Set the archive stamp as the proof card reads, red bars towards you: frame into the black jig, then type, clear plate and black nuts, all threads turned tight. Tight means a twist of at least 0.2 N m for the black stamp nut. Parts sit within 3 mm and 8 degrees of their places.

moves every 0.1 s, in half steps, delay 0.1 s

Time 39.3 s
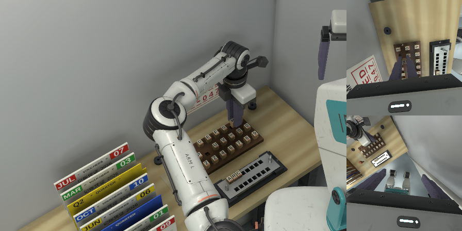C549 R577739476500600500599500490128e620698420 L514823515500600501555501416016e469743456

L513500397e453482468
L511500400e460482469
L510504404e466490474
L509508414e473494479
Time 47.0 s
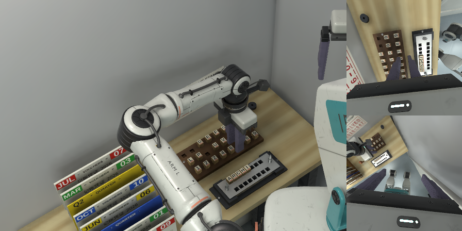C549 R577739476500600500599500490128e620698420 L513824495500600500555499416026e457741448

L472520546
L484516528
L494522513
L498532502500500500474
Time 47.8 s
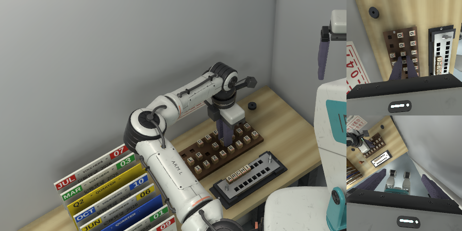C549 R577739476500600500599500490128e620698420 L506833507501600499555499416016e459747451

L500500500
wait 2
L500470500e499478494
L503444496e499468492
L519452475
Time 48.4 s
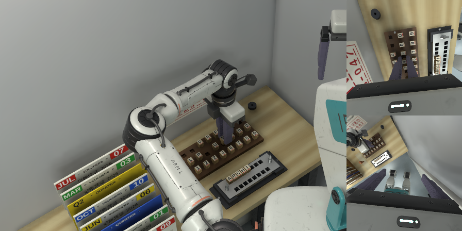C549 R577739476500600500599500490128e620698420 L506830507501600499555499416016e459745451

L538476451500498502500
L550490435
L556496430
L554502433
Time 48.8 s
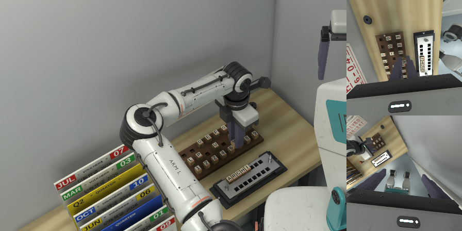C549 R577739476500600500599500490128e620698420 L514823497499600500555501417016e458740449

L547506440e508488501
L533516455
L521522473
L509516489
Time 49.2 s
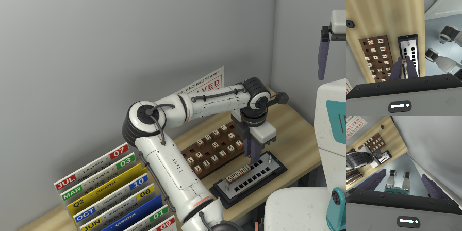C549 R577739476500600500599500490128e620698420 L523825484500600500555500417016e460738449

L502506498500500498500
hold
hold
L500510500
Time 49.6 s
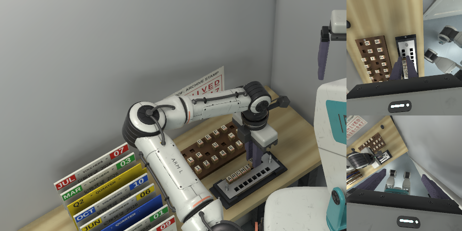C549 R577739476500600500599500490128e620698420 L524827483501600500555500417016e460739450

L500520500
L500524500
L500520500500500500510
L500510502500500500507
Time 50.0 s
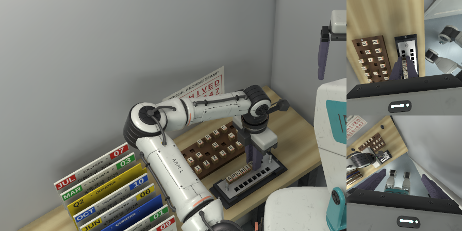C549 R577739476500600500599500490128e620698420 L525831483500600500555500417016e460741450

hold
hold
hold
hold
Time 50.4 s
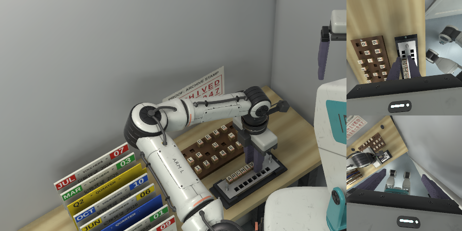C549 R577739476500600500599500490128e620698420 L525832483500600500555500417023e460742451

hold
hold
L500474500
L495450505500500500503
L467460528e486488488
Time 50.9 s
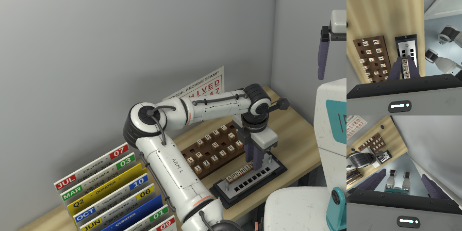C549 R577739476500600500599500490128e620698420 L525828483501600500555500417023e460741450

L439484556e480500486
L417498575e478510489
L410502582
L412512580
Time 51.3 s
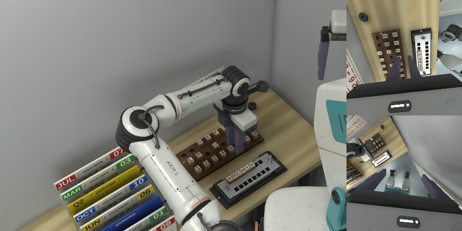C549 R577739476500600500599500490128e620698420 L510824496501600499555499417026e456740447

L420520571502502502500
L446520549
L473518526
L491524509
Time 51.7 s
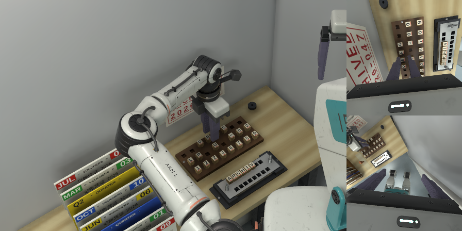C549 R577739476500600500599500490128e620697420 L496828509501600499555499416026e455745448

L498532502500500502474e504506503
L500524502
hold
L502500500
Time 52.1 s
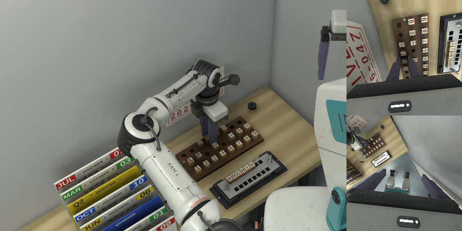C549 R577739476500600500599500490128e620698420 L495833510500600499555499416026e456747449

hold
hold
hold
hold
L500470500
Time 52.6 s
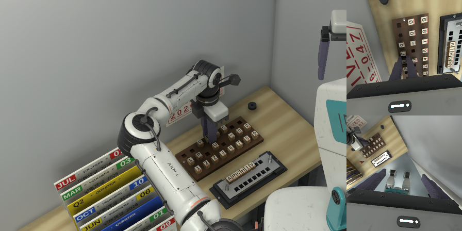C549 R577739476500600500599500490128e620698420 L495833510500600500555500416016e456747449

L505442495
L537450473500498500500
L570476449500498500500e506476497
L592490432e512478502
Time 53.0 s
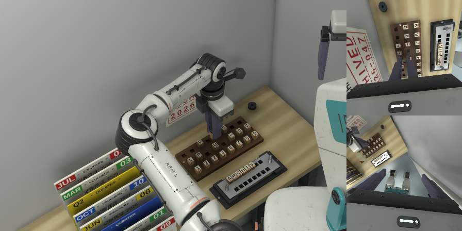C549 R577739476500600500599500490128e620698420 L499824507500600500555500417016e455744448

L601496424e521482509
L597502427e530484514
L586508434e532486516
L557516454
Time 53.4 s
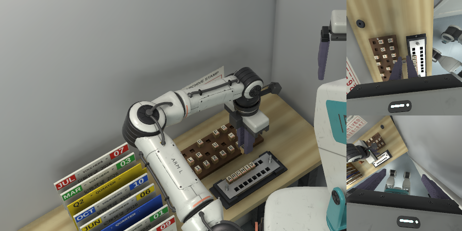C549 R577739476500600500599500490128e620698420 L522823490499600501555501417016e460739449

L529522474
L509516489
L502506498
hold
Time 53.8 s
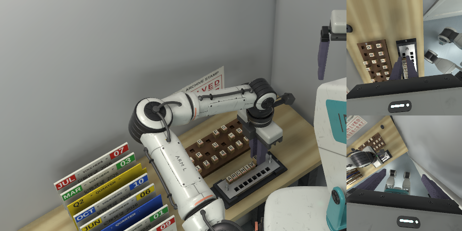C549 R577739476500600500599500490128e620698420 L528827485500600500556500417016e463739452

hold
L500510502
L500520502
L500522500
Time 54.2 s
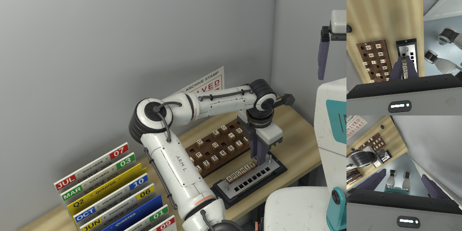C549 R577739476500600500599500490128e620698420 L528827485500600500555500417016e463739452

L500518500500500500510
L500510500500500500507
hold
hold
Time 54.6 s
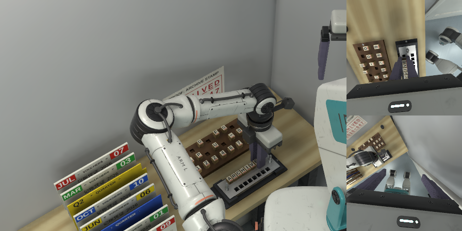C549 R577739476500600500599500490128e620698420 L528831485500600500556500417016e464741453

hold
hold
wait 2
L500476500
L494452503500500500503
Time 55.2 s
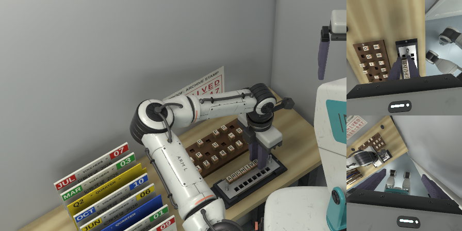C549 R577739476500600500599500490128e620698420 L528831485500600500556500417023e464741453

L468460516
L440484532e465498478
L419498543e463504477
L413500546e463510477
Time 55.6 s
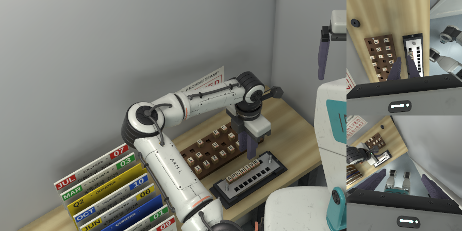C549 R577739476500600500599500490128e620697420 L521824489500600500556500417023e459739449

L411500546e465514478
L409502546e471514482
L415512545e478512485
L425520540
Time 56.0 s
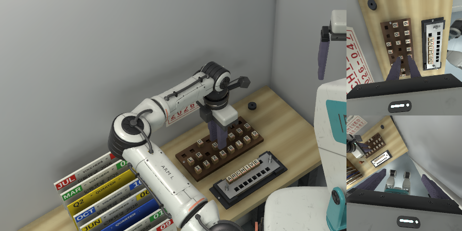C549 R577739476500600500599500490128e620698420 L501824499500600499555499417026e452742445

L447518529
L472516516
L489524507
L496534502502500500474
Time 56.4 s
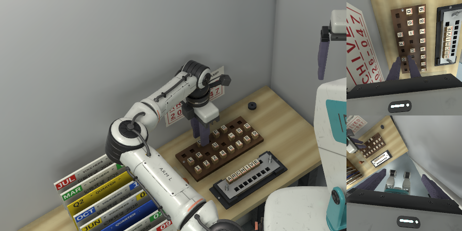C549 R577739476500600500599500490128e620698420 L489829506500600499555499417026e450745444

L500524500
hold
hold
hold
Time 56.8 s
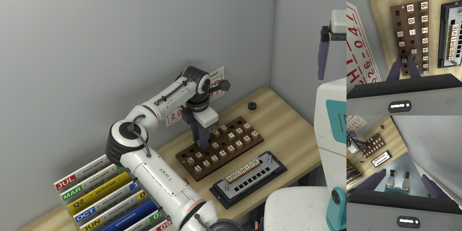C549 R577739476500600500599500490128e620698420 L489833506501600500555500417024e449747444

hold
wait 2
L500470500
L506442497
L534450485e508474501
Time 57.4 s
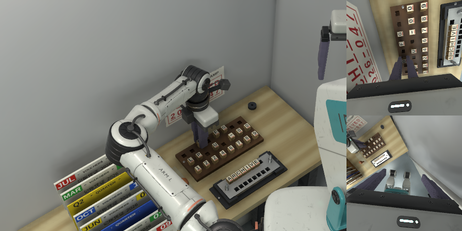C549 R577739476500600500599500490128e620698420 L489830506500600500555500417016e449746444

L565476473e519476510
L586492465e529482518
L598496459498500500500e533486522
L600498459e538490525
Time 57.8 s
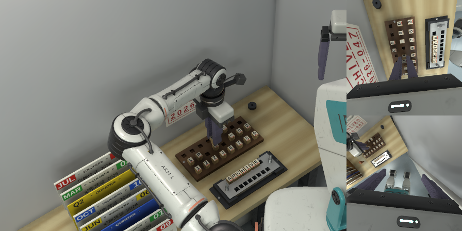C549 R577739476500600500599500490128e620698420 L498823502500600500555500417016e452741445

L600502459e544488527
L594504462e546486524
L582506465
L555514473
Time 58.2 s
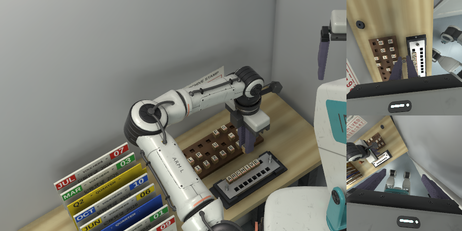C549 R577739476500600500599500490128e620698420 L523823491499600500555500417016e462738451

L526522481
L507516491
hold
L500500500
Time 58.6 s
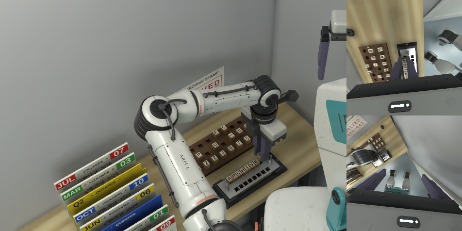C549 R577739476500600500599500490128e620698420 L530827487500600500556500417016e466739453

hold
L500502500
L500510500
L500520500
L500522500
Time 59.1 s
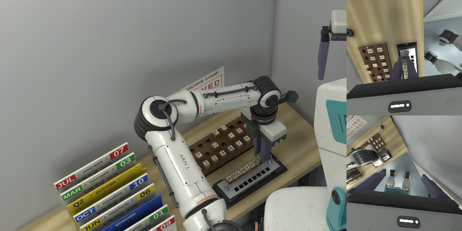C549 R577739476500600500599500490128e620698420 L530828487500600500555500417016e466740453

L500518500500500500510
L500510500500500500507
hold
L500500500
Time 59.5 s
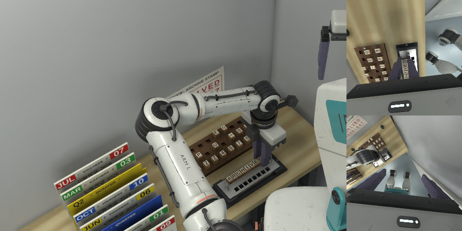C549 R577739476500600500599500490128e620698420 L530831487500600499555500417026e467742454

hold
hold
hold
hold
hold
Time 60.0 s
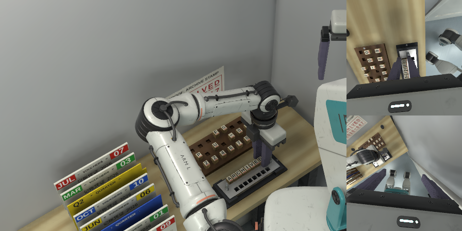C549 R577739476500600500599500490128e620698420 L530831487500600499555500417023e467742454

hold
L500474500
L494452501500500500503
L466460504e471482480
L435484508e452492470
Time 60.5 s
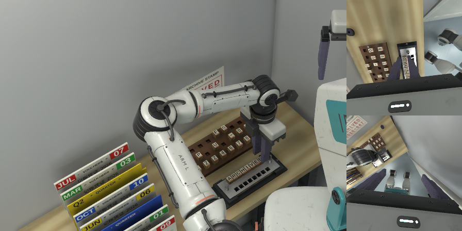C549 R577739476500600500599500490128e620698420 L529825487500600500555500417023e466740453

L413496511500500500500e441504463
L407502512e438510460
L409512512e445516463
L419520511e455516467
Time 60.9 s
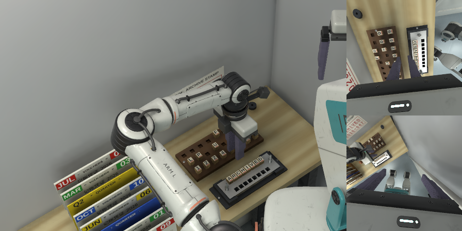C549 R577739476500600500599500490128e620698420 L510824489501600500555499417026e454740445

L442520507
L468516504
L488524502
L496532501500500500474
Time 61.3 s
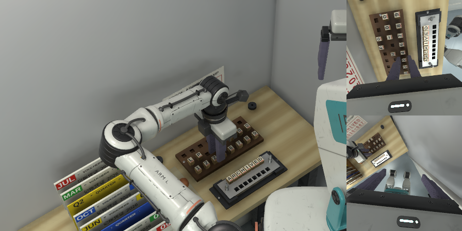C549 R577739476500600500599500490128e620698420 L499829491501600500555500417026e447743440

L500524500
hold
hold
hold
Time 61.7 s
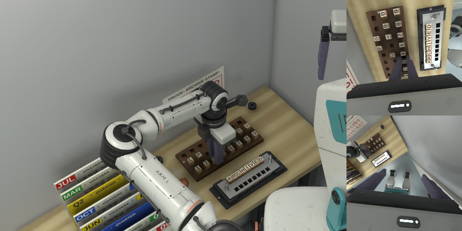C549 R577739476500600500599500490128e620698420 L499833491501600500555499417016e447745441

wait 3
L500468500
L501442496
L515452472
L530476448e494482489
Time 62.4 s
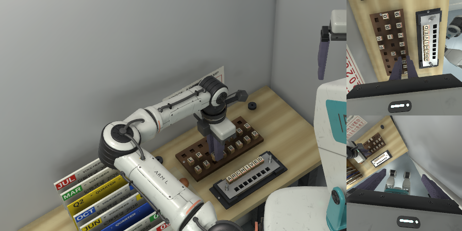C549 R577739476500600500599500490128e620698420 L499828491501600500555500417016e446743440

L538490433e494484489
L541498424
L539504426
L536506435
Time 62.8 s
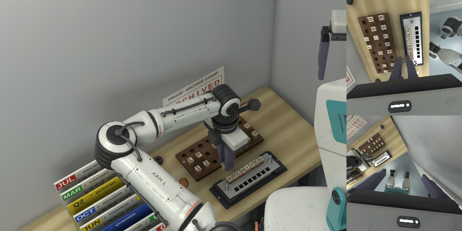C549 R577739476500600500599500490128e620698420 L507823477500600500555500417016e444740437

L526514452
L515522472
L507516489
L502506498
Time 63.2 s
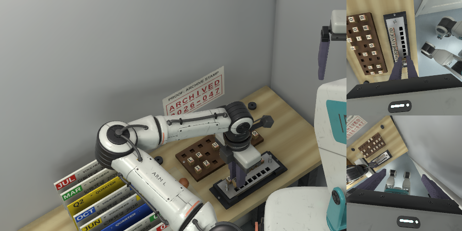C549 R577739476500600500599500490128e620698420 L512826466500600500555500417016e445740438

hold
hold
L500510500
L500522500
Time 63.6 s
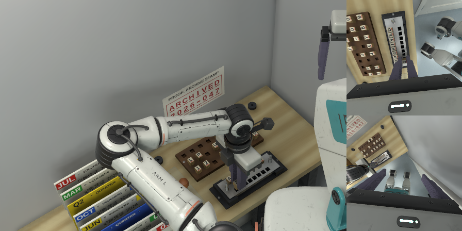C549 R577739476500600500599500490128e620698420 L513827466501600500555499417016e445741438

L500524500e505502505
L500518500500500500510
L500508500500500502504
hold
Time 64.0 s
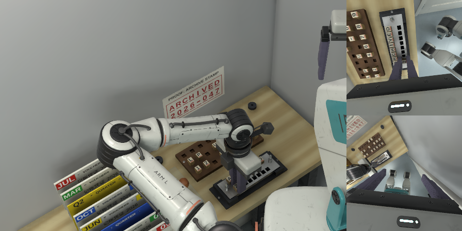C549 R577739476500600500599500490128e620698420 L513831465500600499555499417016e446742439

hold
hold
hold
hold
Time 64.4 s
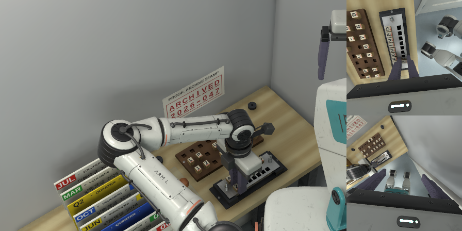C549 R577739476500600500599500490128e620698420 L513831465500600500555500417020e446742440

hold
L500474500
L499452508500500500506
L503462540
L508484576500500498500
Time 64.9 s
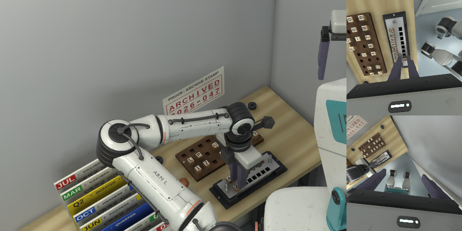C549 R577739476500600500599500490128e620698420 L513826466500600500555500417020e446740438

L511496599e543494537
L512500611
L513500615
L513504613
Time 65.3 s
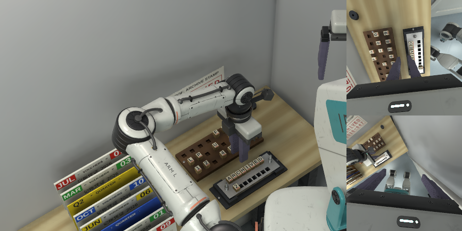C549 R577739476500600500599500490128e620698420 L515824487501600499555499417026e454739446

L510512608
L510520595e563520538
L506520566504500501500
L503516536
